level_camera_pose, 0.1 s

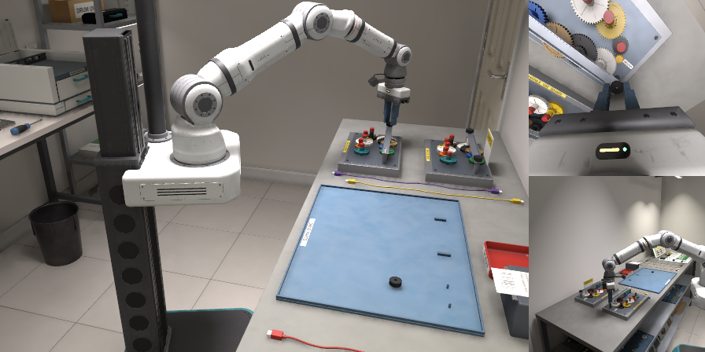R 433 521 1583, 0 100 0, -47 0 88, 23. Base. Camera 615, 0 42 91, 100 0 0
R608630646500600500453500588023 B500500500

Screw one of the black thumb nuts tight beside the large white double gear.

R608630646499600499497501600000
